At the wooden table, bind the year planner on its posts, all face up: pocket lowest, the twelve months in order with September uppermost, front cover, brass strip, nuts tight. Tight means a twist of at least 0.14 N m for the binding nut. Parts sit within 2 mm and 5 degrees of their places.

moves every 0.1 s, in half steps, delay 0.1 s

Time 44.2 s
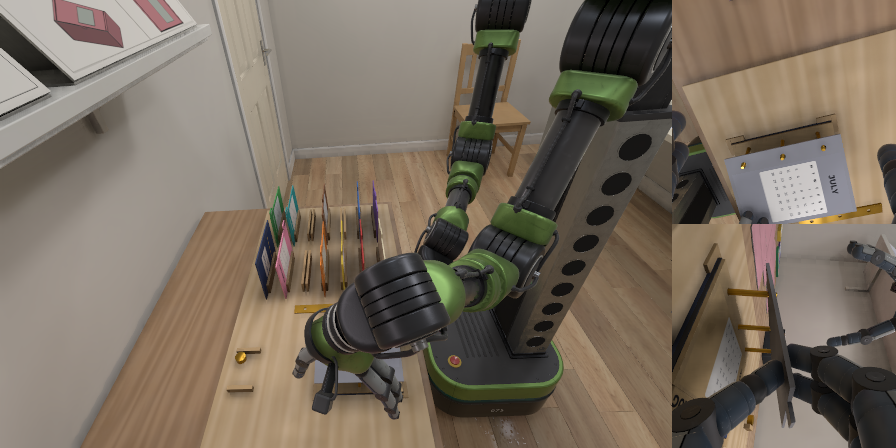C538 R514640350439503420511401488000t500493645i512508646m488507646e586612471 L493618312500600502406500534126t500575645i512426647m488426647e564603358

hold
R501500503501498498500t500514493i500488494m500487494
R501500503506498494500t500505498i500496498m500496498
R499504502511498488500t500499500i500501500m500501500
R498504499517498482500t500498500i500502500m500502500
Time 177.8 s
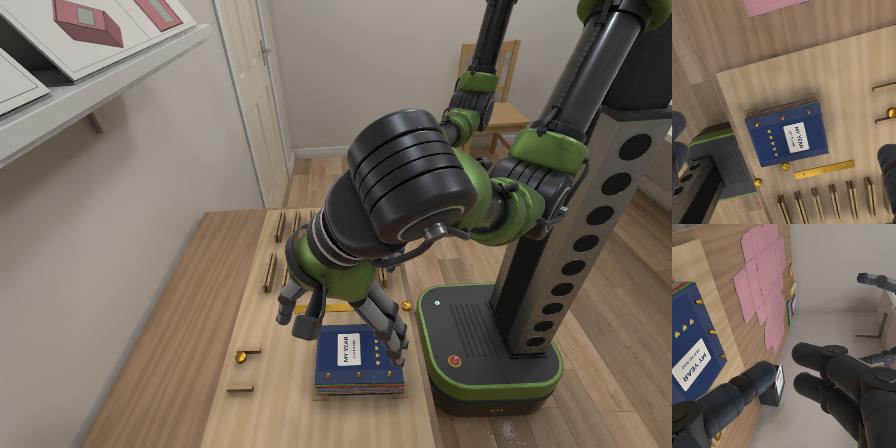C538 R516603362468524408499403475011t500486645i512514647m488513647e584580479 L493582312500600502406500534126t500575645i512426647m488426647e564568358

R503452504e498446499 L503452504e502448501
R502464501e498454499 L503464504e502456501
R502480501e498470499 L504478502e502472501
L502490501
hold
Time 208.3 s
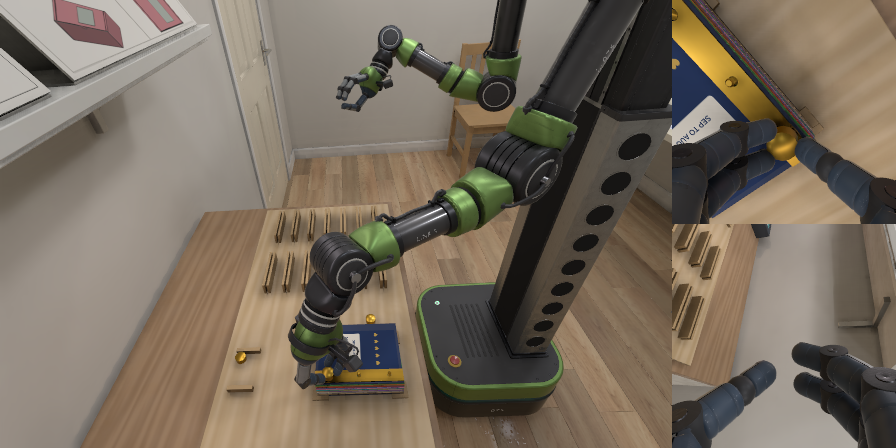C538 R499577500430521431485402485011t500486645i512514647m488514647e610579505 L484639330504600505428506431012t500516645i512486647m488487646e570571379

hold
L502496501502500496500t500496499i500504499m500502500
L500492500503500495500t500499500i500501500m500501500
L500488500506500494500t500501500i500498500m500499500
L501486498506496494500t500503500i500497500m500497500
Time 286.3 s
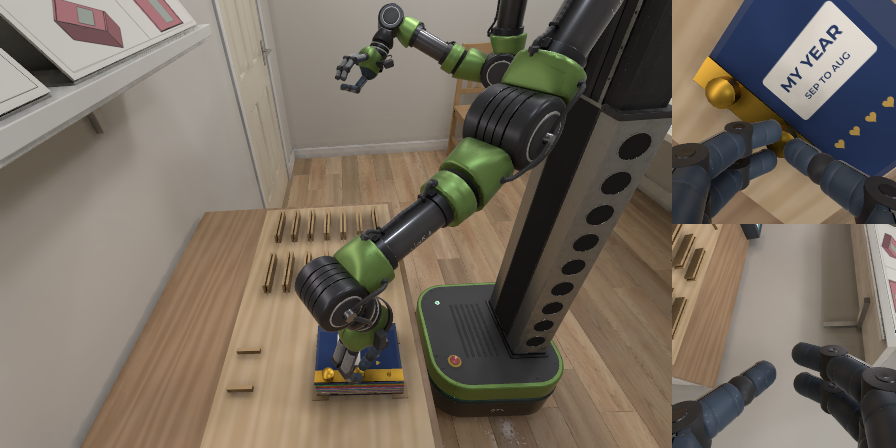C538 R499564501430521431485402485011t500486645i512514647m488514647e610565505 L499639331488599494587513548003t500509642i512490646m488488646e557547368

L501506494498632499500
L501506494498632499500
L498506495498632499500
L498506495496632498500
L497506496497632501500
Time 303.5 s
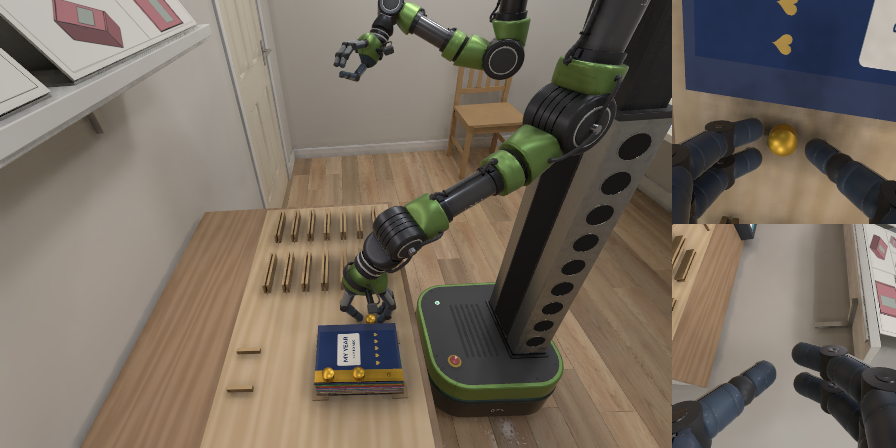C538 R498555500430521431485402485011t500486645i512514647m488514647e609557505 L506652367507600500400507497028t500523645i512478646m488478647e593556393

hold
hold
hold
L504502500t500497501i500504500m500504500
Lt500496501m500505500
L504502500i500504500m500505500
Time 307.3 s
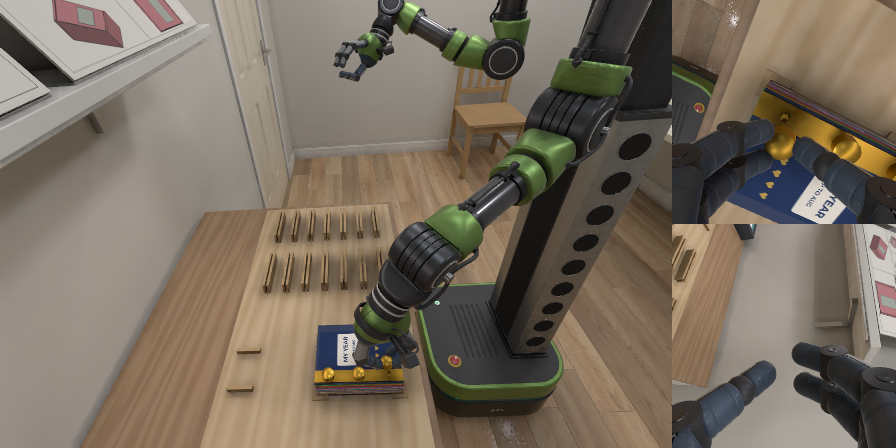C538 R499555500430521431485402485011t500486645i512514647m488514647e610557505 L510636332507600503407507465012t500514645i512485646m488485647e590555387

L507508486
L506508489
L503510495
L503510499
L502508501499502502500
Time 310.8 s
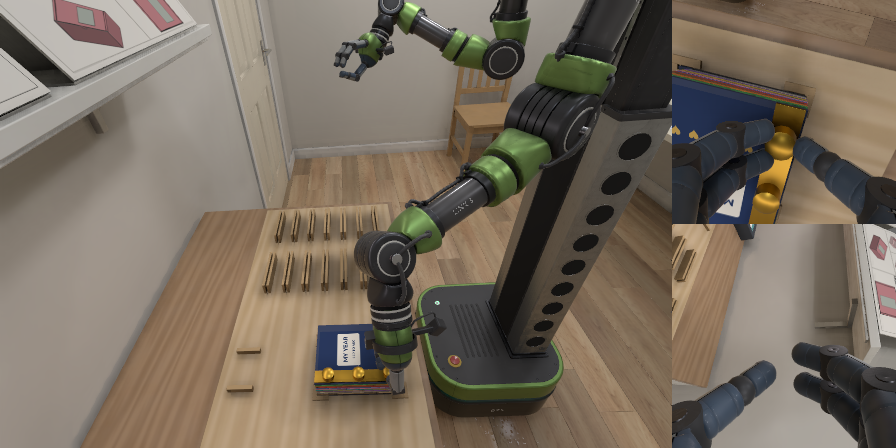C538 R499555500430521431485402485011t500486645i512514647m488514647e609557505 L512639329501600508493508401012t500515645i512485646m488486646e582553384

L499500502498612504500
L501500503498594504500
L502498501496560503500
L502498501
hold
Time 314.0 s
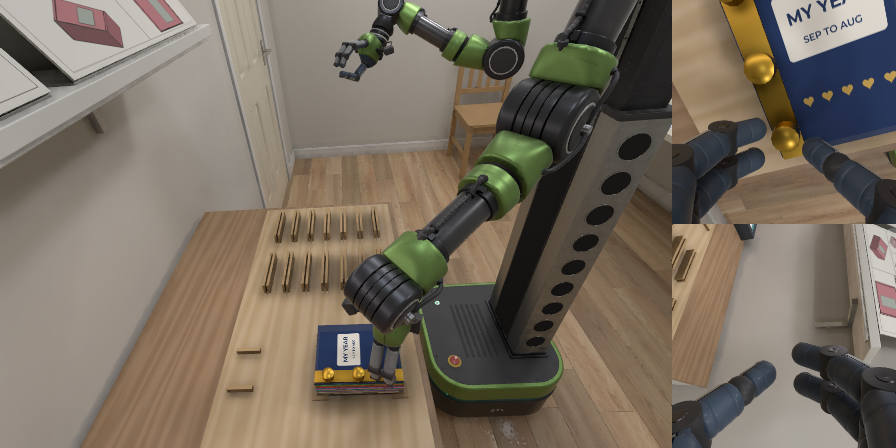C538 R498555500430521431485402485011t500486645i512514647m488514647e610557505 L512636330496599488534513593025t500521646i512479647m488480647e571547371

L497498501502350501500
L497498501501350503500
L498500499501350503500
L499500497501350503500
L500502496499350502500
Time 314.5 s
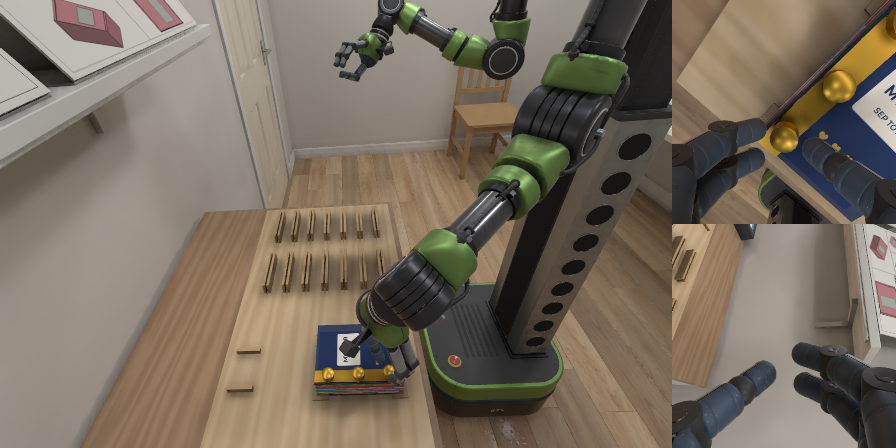C538 R499555500430521431485402485011t500486645i512514647m488514647e610557505 L511636330510599491432513572025t500521646i512479647m488480647e580551376

L500504496498352504500
L502506496496366503500
L501506498496390503500
L501506498496428503500
L500508500
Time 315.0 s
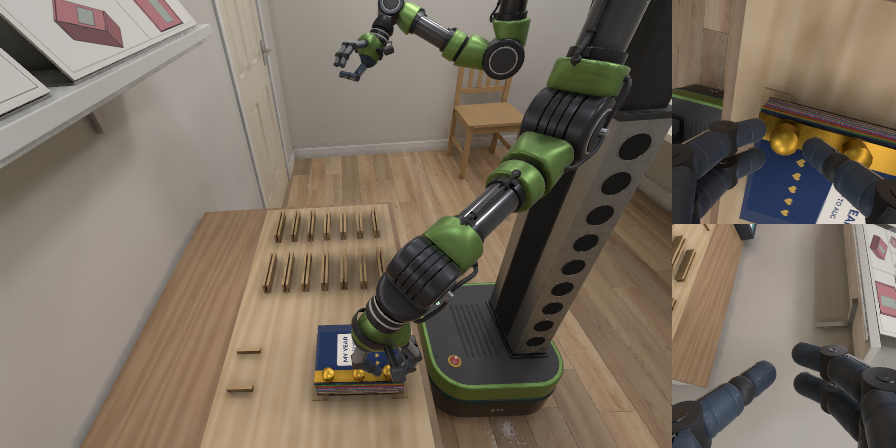C538 R499555500430521431485402485011t500486645i512514647m488514647e610557505 L511638330513599504404513475025t500521646i512479647m488480647e586554383

L502506501499486502500
hold
hold
hold
Lt500496500i500503500m500504500
Lt500494500i500505500m500505500
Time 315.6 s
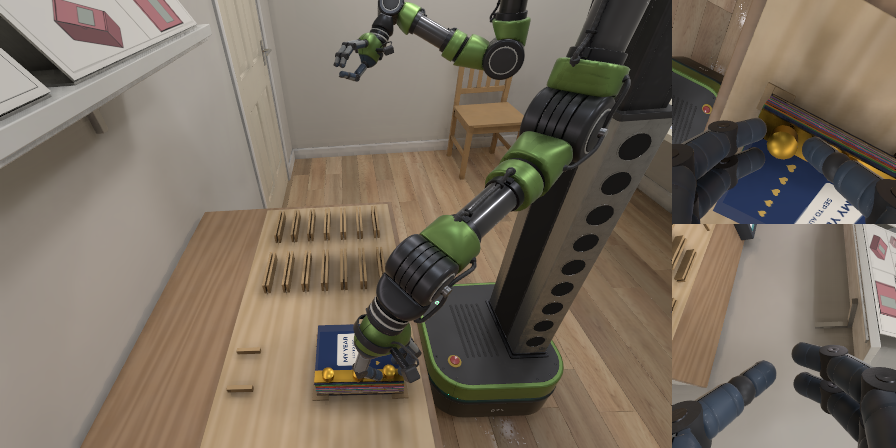C538 R498555500430521431485402485011t500486645i512514647m488514647e610557505 L511639330511599505407512465025t500521646i512479647m488480647e586554384

Lt500494500i500505500m500505500
Lt500494500i500505500m500505500
Lt500499500i500505500m500505500
Lt500500499i500505500m500501500
Lt500494498i500503499m500503499
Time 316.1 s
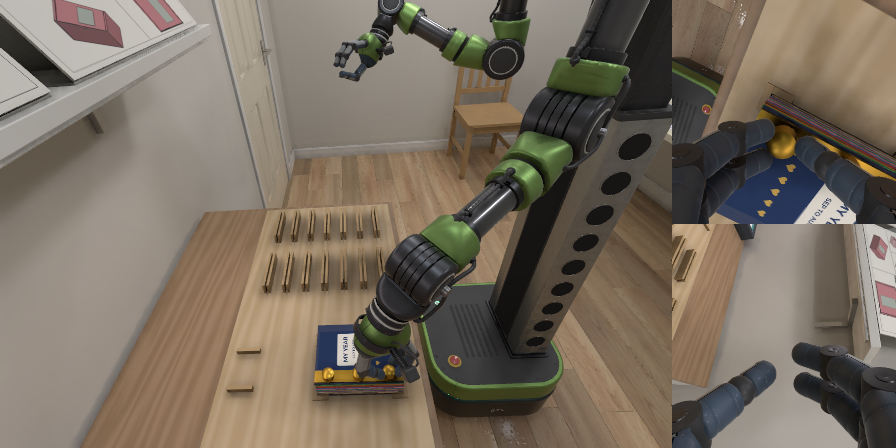C538 R499555500430521431485402485011t500486645i512514647m488514647e610557505 L511639330511599505407512465014t500517646i512487647m488486647e587554384

Lt500484494i500508496m500510496
Lt500480491i500511494m500513494
Lt500480491i500511495m500513495
L504504502500502500500t500486494i500511496
L504504502500520500500t500489495m500512495
L503504504500542500500t500488494i500512495
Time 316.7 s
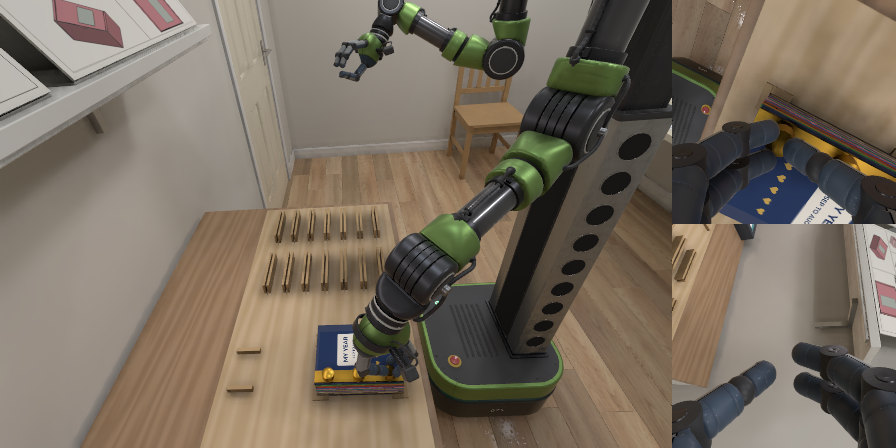C538 R498555500430521431485402485011t500486645i512514647m488514647e610557505 L511638329511599504407512465003t500508643i512488646m488488646e586554383

L503504504499574497500t500487494m500513494
L504504505499602497500i500513495m500514494
L504504505500622500500t500486493i500514494
L504504505502630501500t500485492m500515493
L504504505502632501500
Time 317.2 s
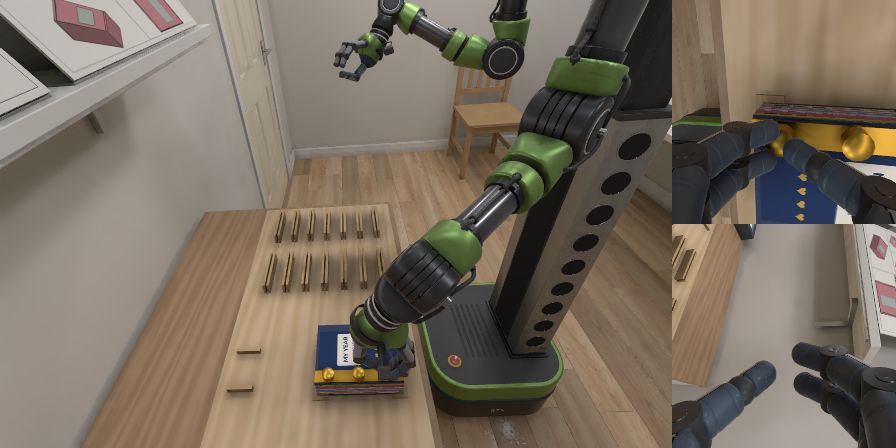C538 R498555501430521431485402485011t500486645i512514647m488514647e610557505 L511638330513599497402513517003t500508643i512488646m488488646e584553381

L507506504502632501500t500483492i500515493m500516493
L506506501502632501500
L506506501502632501500
L507508499501632498500
L507508499501632498500
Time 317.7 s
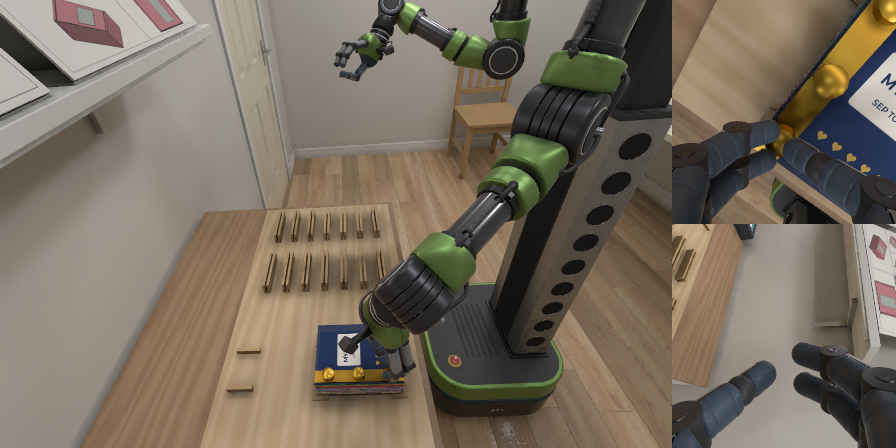C538 R499555501430521431485402485011t500486645i512514647m488514647e610557505 L511638331503599488466513593003t500508643i512488646m488488646e576549373

L506508497501632498500
L507508495501632498500
L506508494501632498500
L504508493501632498500
L504508493501632498500
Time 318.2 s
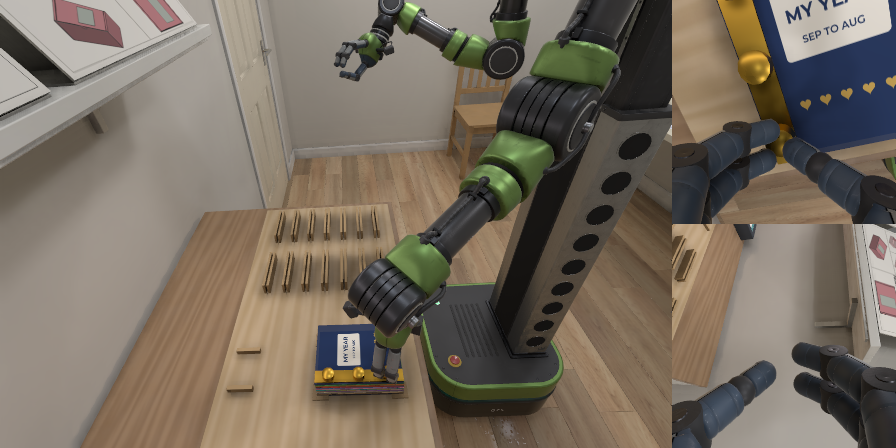C538 R499555501430521431485402485011t500486645i512514647m488514647e609557505 L512638331493599489549513586003t500508643i512488646m488488646e569546370

L502508492498630499500
L501508494498632499500
L499508493498632499500
L499508493498632499500
L497508494498632499500
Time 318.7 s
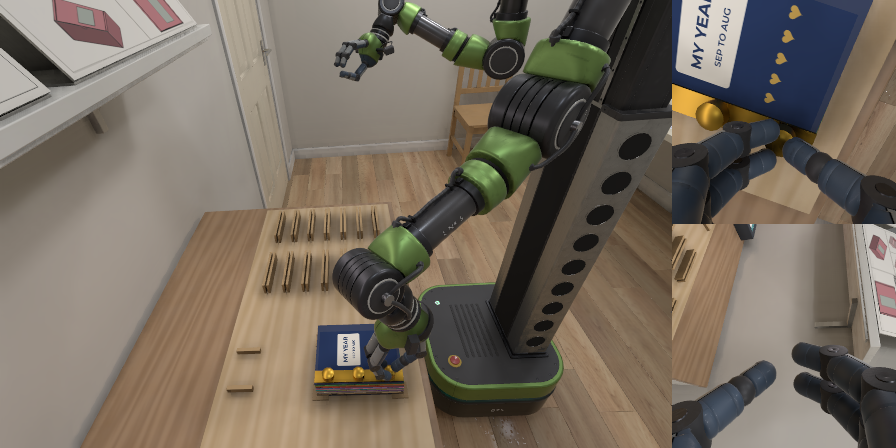C538 R499555501430521431485402485011t500486645i512514647m488514647e609557505 L513638330487599500599513501003t500508643i512488646m488488646e569547374

L497508494498632499500
L496508495498632499500
L495508497497632501500
L495508497497632501500
L494508499499632502500
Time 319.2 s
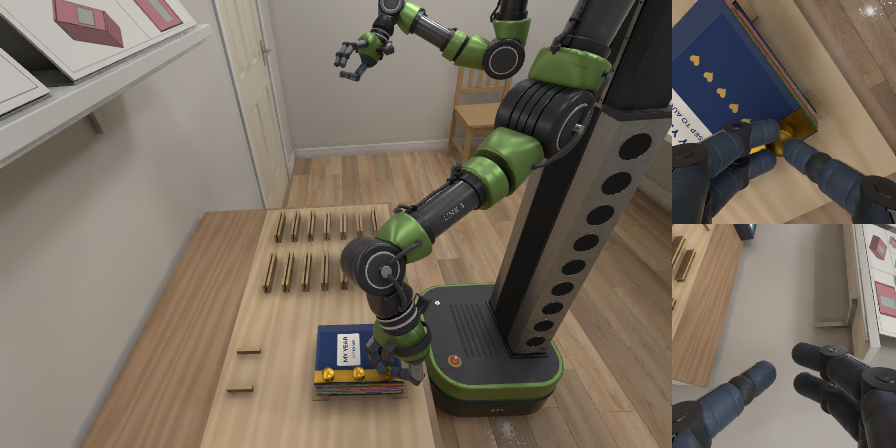C538 R499555500430521431485402485011t500486645i512514647m488514647e609557505 L513638329493599510559513420003t500508643i512488646m488488646e576551380

L493510501499632502500
L494510503499632502500
L495510504497630501500
L497510505497616501500
R500500500 L499508506499598502500
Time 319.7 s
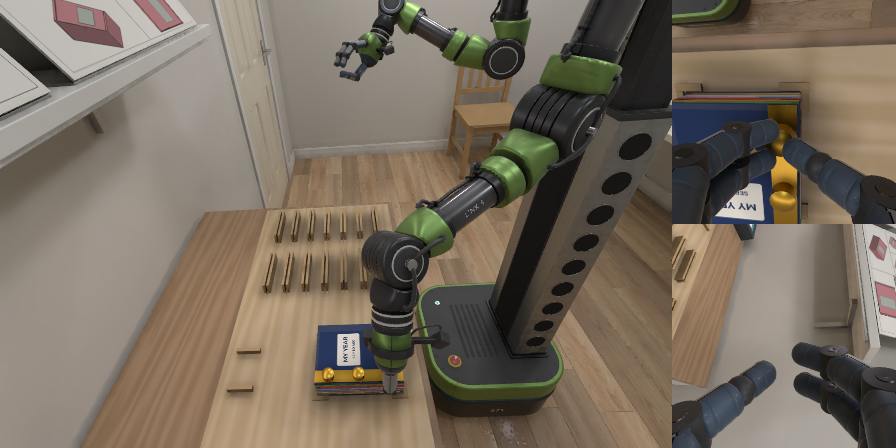C538 R499555500430521431485402485011t500486645i512514647m488514647e609557505 L512638329504599512469513406003t500508642i512488646m488488646e583553383

L502508505499564502500
L502508505499534502500
hold
hold
hold
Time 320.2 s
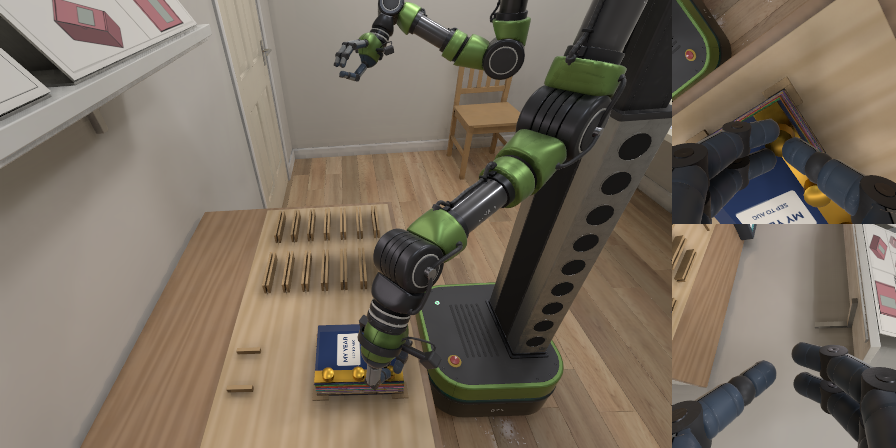C538 R499555500430521431485402485011t500486645i512514647m488514647e609557505 L511638329508599509438512423003t500508643i512488646m488488646e585554384

hold
Lt500486493i500514494m500515493
L504504505t500496497i500506496m500507496
L504500505t500508501i500496499m500496499
L504496505502496501500t500514503i500491500m500492500
L504490502502476501500t500515504i500490501m500490501
L503486499500448500500t500513503i500493501m500493501
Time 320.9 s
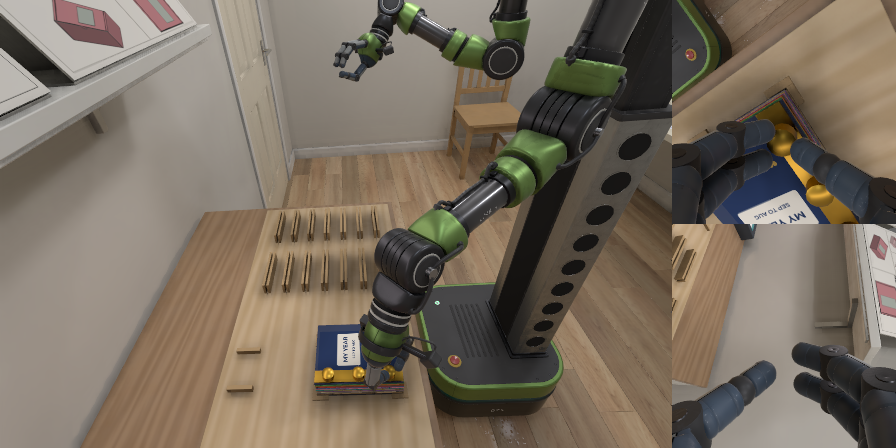C538 R498555500430521431485402485011t500486645i512514647m488514647e609557505 L511638329508599510438512422016t500517644i512483646m488483646e586554385

L504486497500414500500t500504501i500498501m500498501
L504490497500384500500t500499500
L506494497500364500500
L505496498498354499500
L505498498498352499500
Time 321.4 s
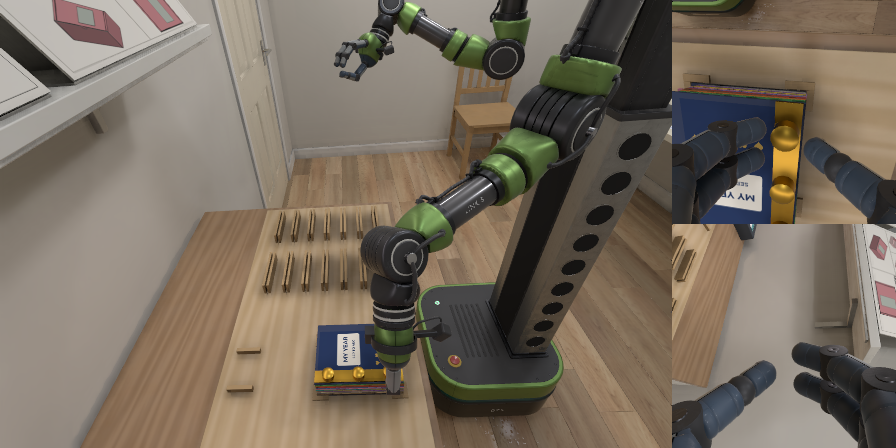C538 R499555500430521431485402485011t500486645i512514647m488514647e610557505 L512636329499599513505513401026t500522646i512479647m488480647e583553384

L506498501499350497500
L505498503499350497500
L507498504501350498500
L506498506501350498500
L503498506501350498500
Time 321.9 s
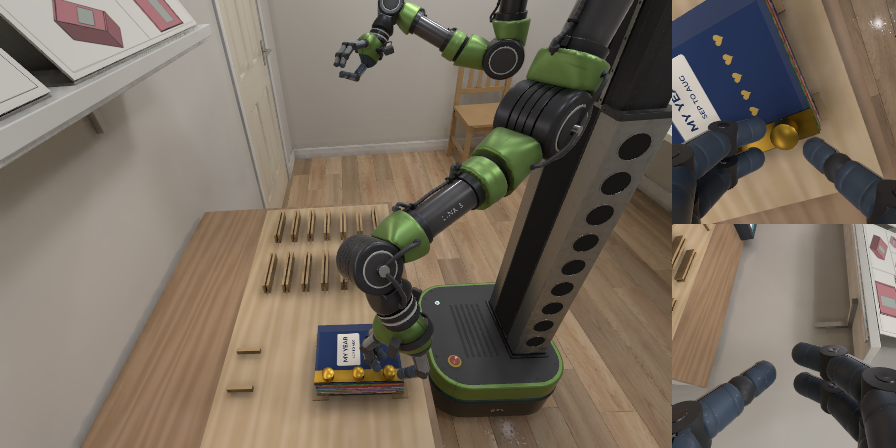C538 R498555500430521431485402485011t500486645i512514647m488514647e610557505 L512636330487599503594513470025t500522646i512479647m488480647e572549377

L503498506503350499500
L501496507503350499500
L502498505503350499500
L499498506503350499500
L500498504503350499500
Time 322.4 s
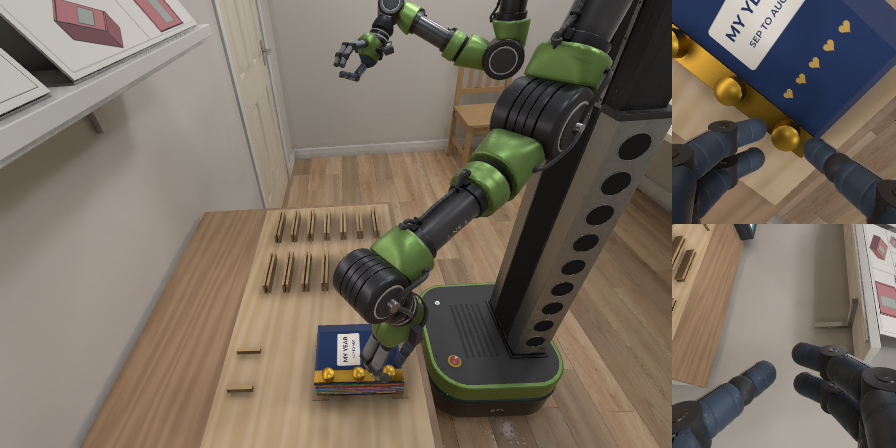C538 R498555500430521431485402485011t500486645i512514647m488514647e610557505 L512636330490599491577513562025t500522646i512479647m488480647e569546372

L498498504502350501500
L498498504502348501500
L496498503502348501500
L497498501501350503500
L497498501501350503500
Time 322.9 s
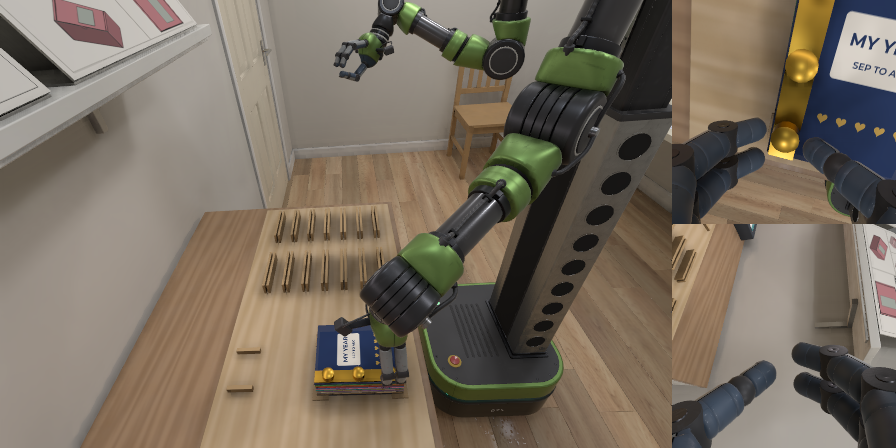C538 R499555500430521431485402485011t500486645i512514647m488514647e610557505 L511636330503599487479513597025t500522646i512479647m488480647e574548372

L498498499501350503500
L499500497501350503500
L499502497499350502500
L502504496498352504500
L502506496496368503500
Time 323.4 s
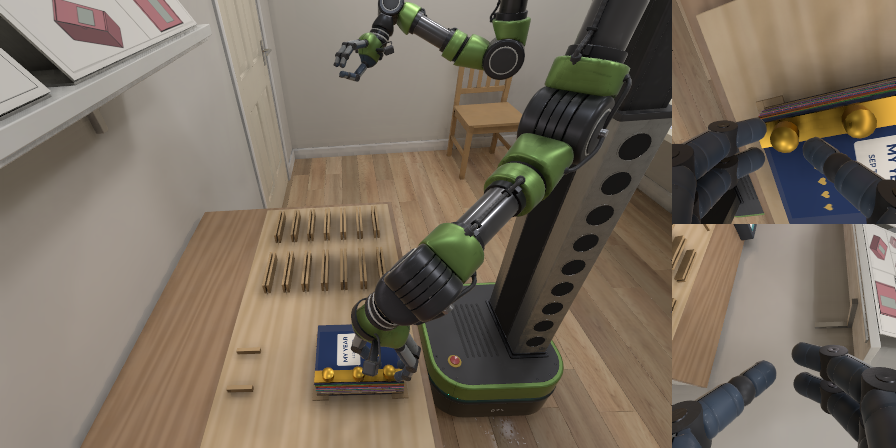C538 R499555500430521431485402485011t500486645i512514647m488514647e610557505 L511637330513599498404514526025t500522646i512479647m488480647e583553379

L503506499498390504500
L501506498496428503500
L500508500
L500506500497486501500
hold
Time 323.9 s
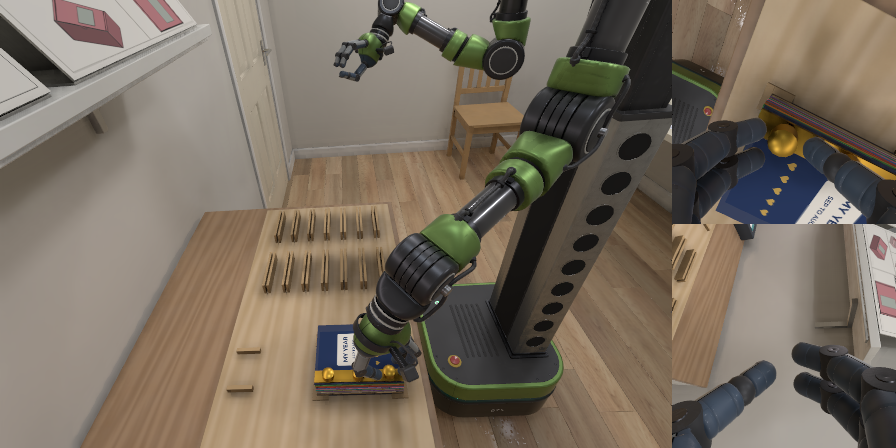C538 R499555500430521431485402485011t500486645i512514647m488514647e610557505 L511639330511599504407512465025t500522646i512479647m488480647e586554384

hold
hold
Lt500496500i500504500m500504500
Lt500495500i500505500m500506500
Lt500495500i500505500m500506500
Lt500495500i500505500m500506500
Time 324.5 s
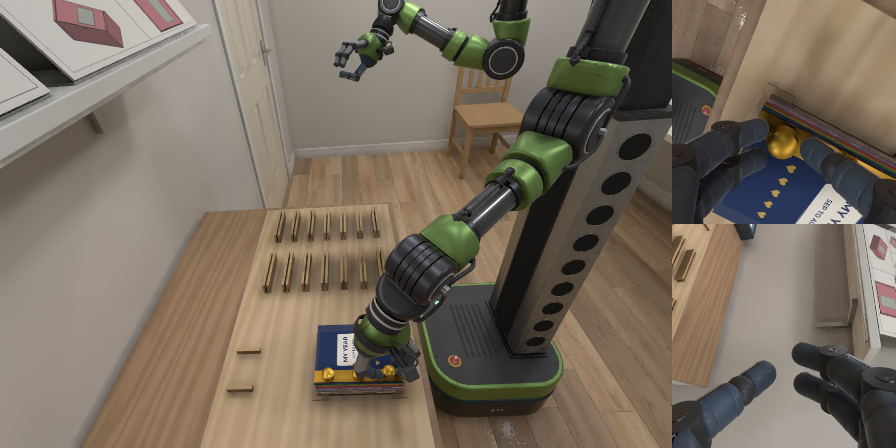C538 R499555500430521431485402485011t500486645i512514647m488514647e610557505 L511639330511599504407512465020t500519646i512482647m488483647e586554384

Lt500495500i500505500m500506500
Lt500500499i500505500m500501500
L502500501500502500500t500496498i500503499m500505498
L502500501500520500500t500487494i500509496m500511495
L500500500500542500500t500479490i500514493m500517492
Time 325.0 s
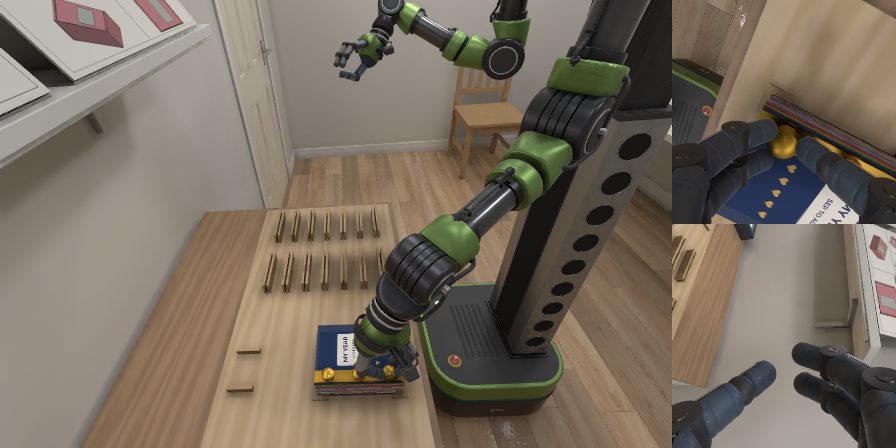C538 R499555500430521431485402485011t500486645i512514647m488514647e610557505 L511639330512599504407512466013t500516645i512487647m488487647e586554384

L501500503500574500500t500483493i500511495m500513495
L501502503500602500500t500491497i500508497m500510497
L502504505500620500500t500492497i500509496m500511496
L503504504502628501500t500491497i500510496
L504504505502632501500t500490496m500512495
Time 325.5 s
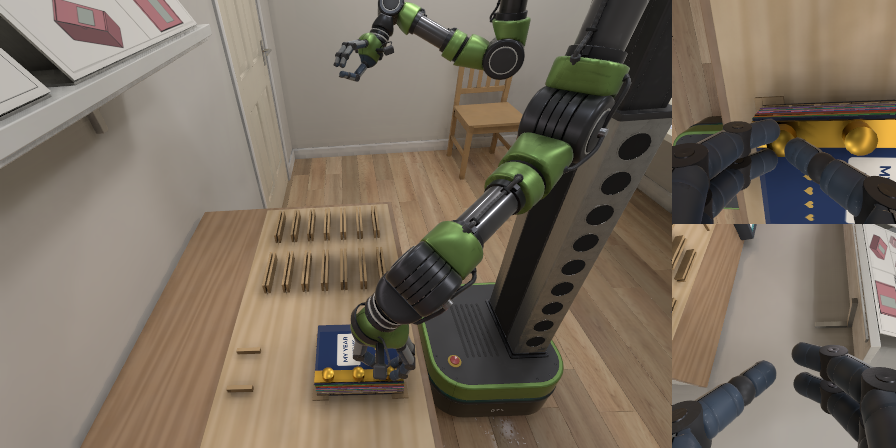C538 R499555501430521431485402485011t500486645i512514647m488514647e610557505 L511638330512599496404513526004t500509642i512488646m488489647e584553381

L505504503502632501500t500489495i500511495
L505506503502632501500i500512495m500513494
L506506501501632498500t500488495m500514494
L506508501501632498500t500487494i500513494
L507508499501632498500t500486494i500514494m500515493
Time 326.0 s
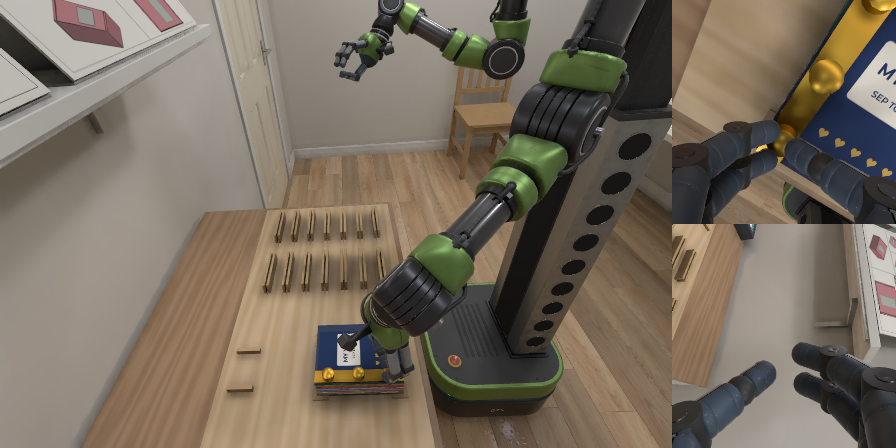C538 R499555501430521431485402485011t500486645i512514647m488514647e610557505 L511638331504599487466513593004t500509642i512489646m488489647e577550374

L505508498501632498500
L506508497501632498500t500485493i500515493m500516492
L506508497501632498500
L505508496501632498500t500484492i500516493m500517492
L505508496501632498500
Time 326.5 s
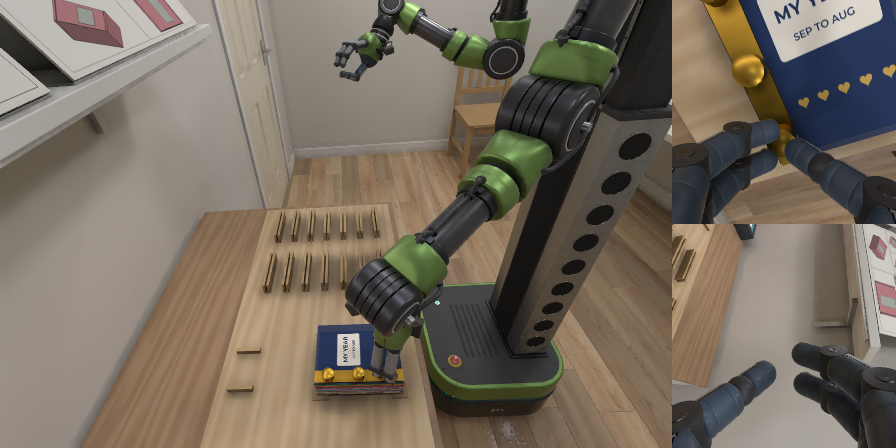C538 R499555501430521431485402485011t500486645i512514647m488514647e609557505 L512638331491599490564513576004t500509642i512489646m488489647e568545370

L503508495499630497500
L503508495498632499500
L501508494498632499500
L501508494498632499500
L498508495498632499500
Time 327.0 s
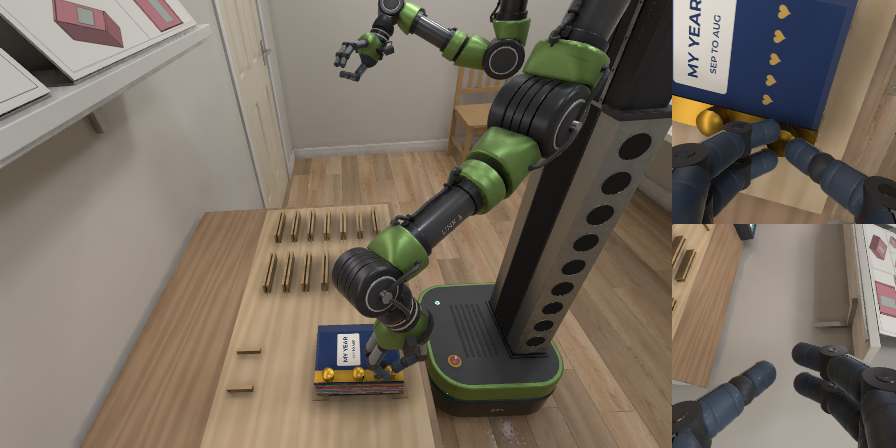C538 R499555501430521431485402485011t500486645i512514647m488514647e609557505 L513638330487599500599513501004t500509642i512489646m488489646e568546373

L498508495498632499500
L497508496498632499500
L497508496498632499500
L496508498497632501500
L496508498497632501500
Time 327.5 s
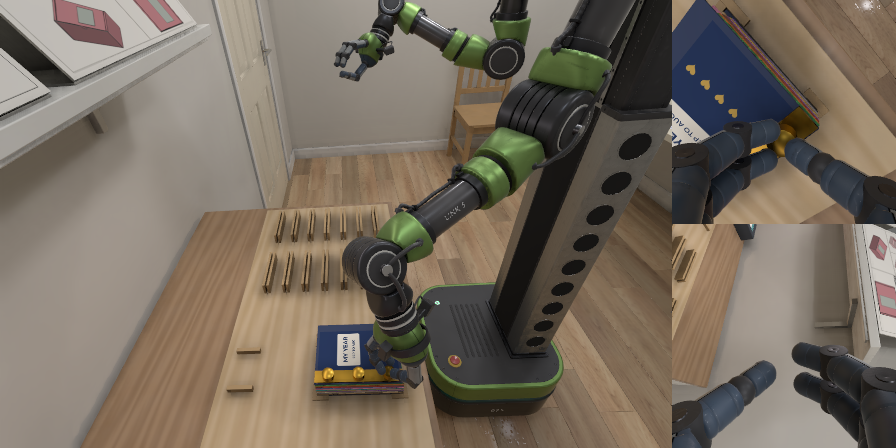C538 R499555500430521431485402485011t500486645i512514647m488514647e609557505 L512638329493599511558513420004t500509642i512489646m488489646e574550379

L496508500497632501500
L495508502497632501500
L496508503499630502500
L498508504498616504500
L500508504498596504500
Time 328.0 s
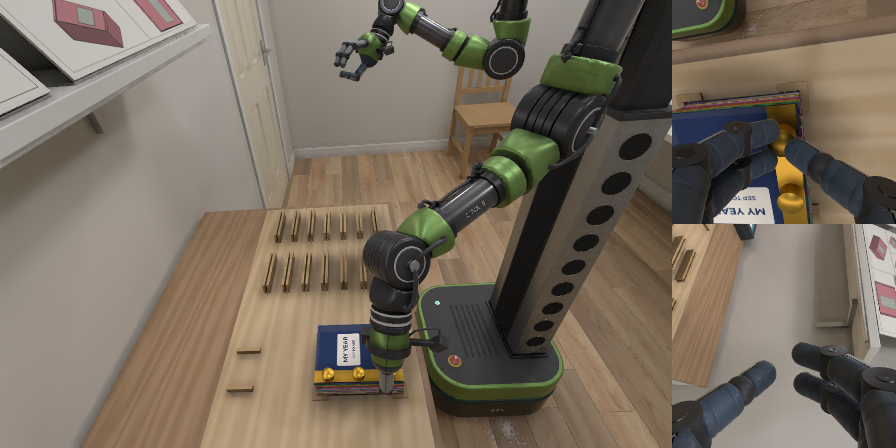C538 R499555500430521431485402485011t500486645i512514647m488514647e609557505 L511639329506599512461513409004t500509642i512489646m488489647e583553383

L500508504498564504500
hold
hold
hold
hold
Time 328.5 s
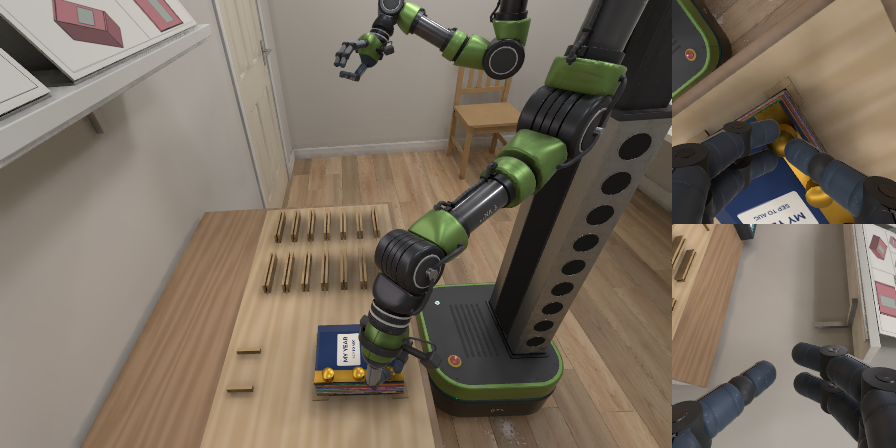C538 R499555500430521431485402485011t500486645i512514647m488514647e609557505 L511639329508599509438512423004t500509642i512489646m488489647e585554384

hold
L503506504500500500500t500485493i500514493m500515492
L503504504t500495498i500506497m500507496
L503500504t500507502i500496499m500496499
L503494504500496500500t500512503i500491500m500491500
L504490502500476500500t500514504i500490501m500490501
L503488499500450500500t500512503i500493501m500493501
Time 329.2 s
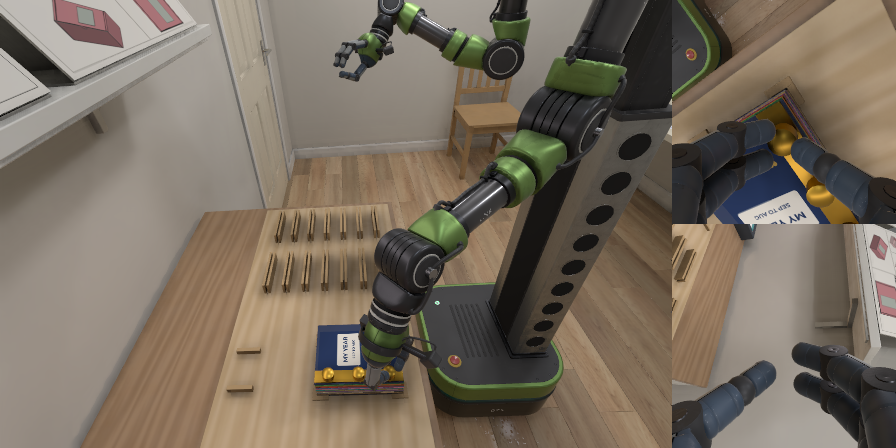C538 R498555500430521431485402485011t500486645i512514647m488514647e609557505 L511638329508599509439512422016t500517644i512483646m488484646e586554385

L504488497500414500500t500504501i500498501
L504490497500384500500t500499500
L505494496500364500500
L505496498498354499500
L505498498498350499500
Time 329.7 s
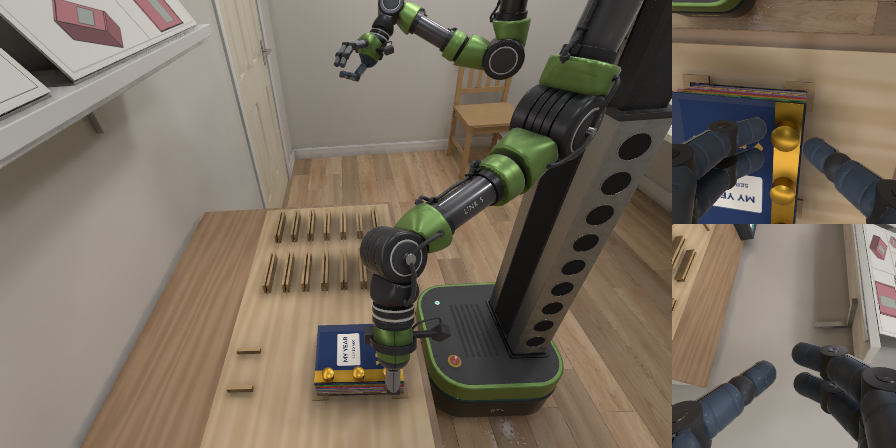C538 R499555500430521431485402485011t500486645i512514647m488514647e610557505 L512637329499599513505513401026t500522646i512480647m488479647e582553383

L506498501498350499500
L506498501498350499500
L507498504501350498500
L506498506501350498500
L505498507503350499500
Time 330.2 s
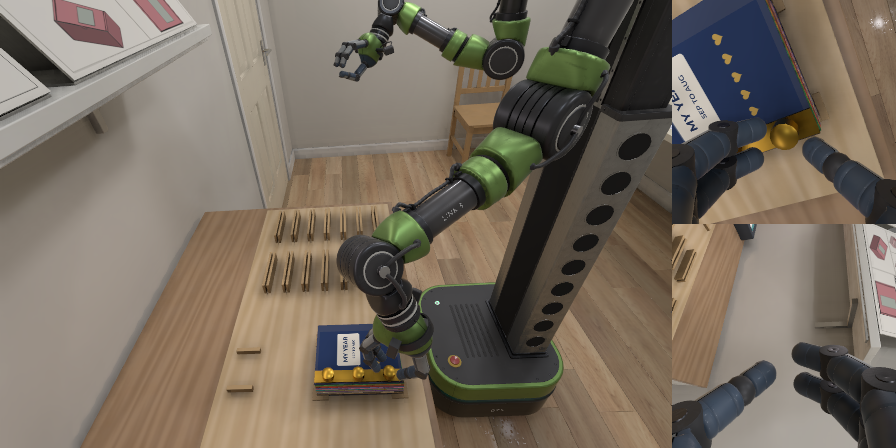C538 R498555500430521431485402485011t500486645i512514647m488514647e610557505 L512637329487599504591513460025t500522646i512480647m488479647e573549378

L503498506503350499500
L501496507503350499500
L501496507503350499500
L499498506503350499500
L500498504503350499500
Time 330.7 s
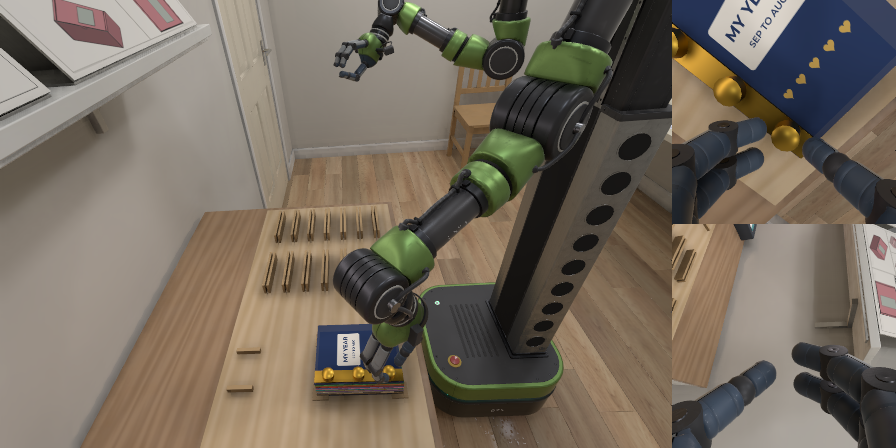C538 R498555500430521431485402485011t500486645i512514647m488514647e610557505 L512636330490599491577514562025t500522646i512480647m488479647e569546372

L498498504504350502500
L498498504504350502500
L496498503502348501500
L497498501502348501500
L497498501501350503500
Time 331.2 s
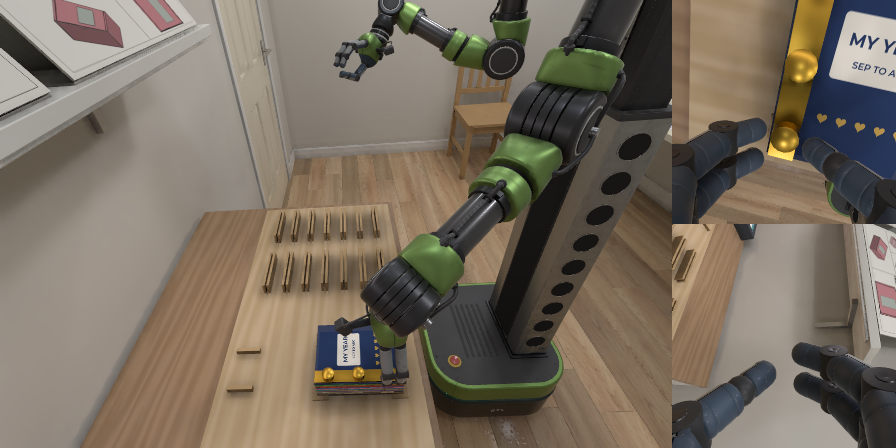C538 R499555500430521431485402485011t500486645i512514647m488514647e610557505 L511637330503599487480513597025t500522646i512480647m488479647e574548372

L498500499501350503500
L499500497499350502500
L499502497499350502500
L500504496498352504500
L502506496498368504500
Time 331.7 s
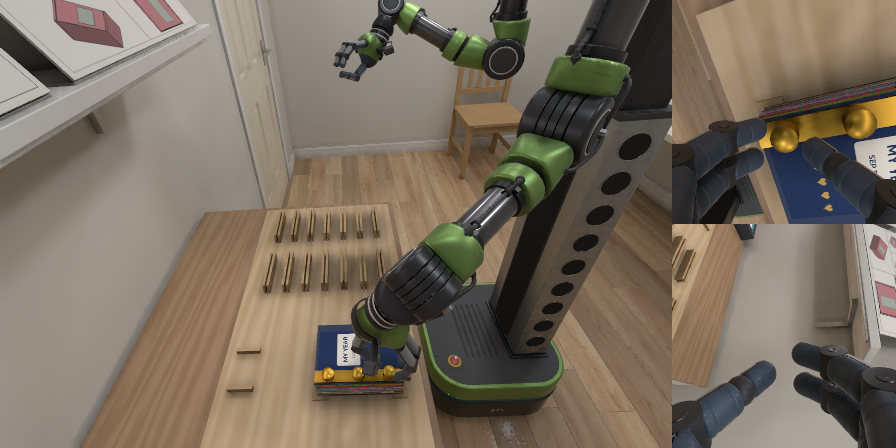C538 R499555500430521431485402485011t500486645i512514647m488514647e610557505 L511637330514599499402514515025t500522646i512480647m488479647e584553381

L503506499498390504500
L501506498496428503500
L502508501497462501500
L500506500
hold
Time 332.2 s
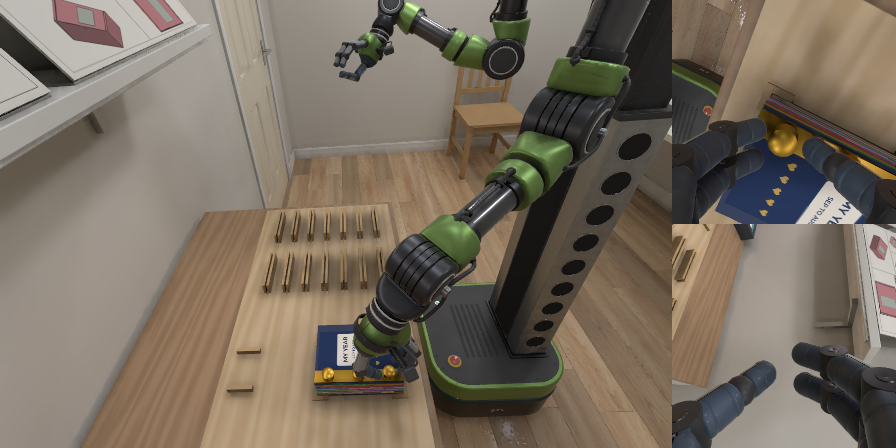C538 R499555500430521431485402485011t500486645i512514647m488514647e610557505 L511639330512599505407512465025t500522646i512480647m488479647e586554383

hold
hold
Lt500496500i500504500m500503500
Lt500494500i500506500m500505500
Lt500494500
Lt500494500i500506500m500505500
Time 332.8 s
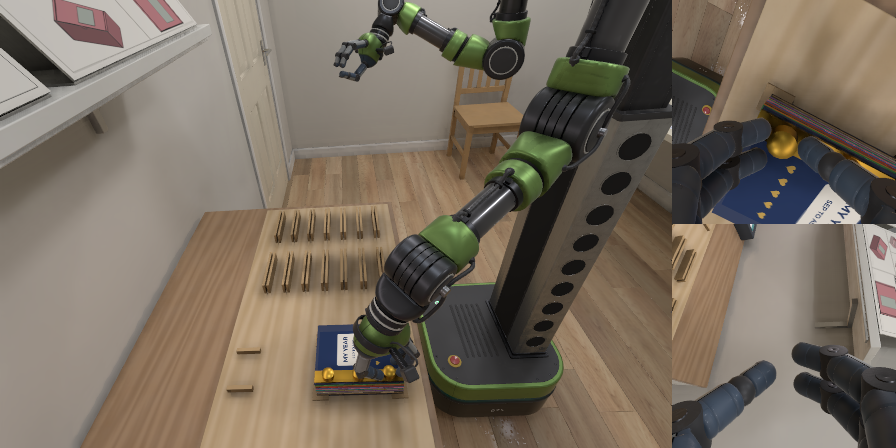C538 R499555500430521431485402485011t500486645i512514647m488514647e610557505 L511639330512599504407512465018t500517646i512484647m488482647e586554383

Lt500499500i500506500m500505500
Li500501499m500505500
L504500502500502500500t500495498i500504498m500502499
L502500501500520500500t500485494i500510496m500507497
L500500500500542500500t500480491i500514495m500511495
L501500503500574500500t500480491m500512495
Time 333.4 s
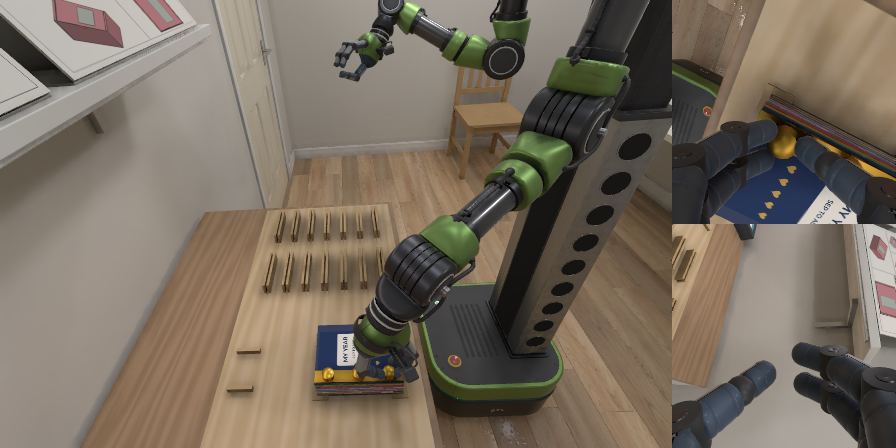C538 R499555500430521431485402485011t500486645i512514647m488514647e610557505 L511639329512599503405512470009t500514645i512489646m488487646e586554383

L503502506500602500500t500486494i500510496m500511496
L503504506500620500500t500491496m500510496
L505504507502628501500t500490496i500511495
L506504506502632501500t500489495m500511495
L507504504502632501500i500512495m500512495
